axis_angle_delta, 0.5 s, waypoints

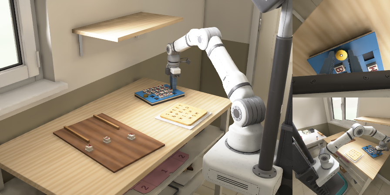R 629 -357 39, -1 1 -100, -78 62 2, 29. Base. Camera -370 1370 834, 52 -76 -40, -82 -57 0

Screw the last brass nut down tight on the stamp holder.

position: 0.0 0.0 1.4; rotation: -0.01 0.11 -0.99 0.2; gripper: 3.1
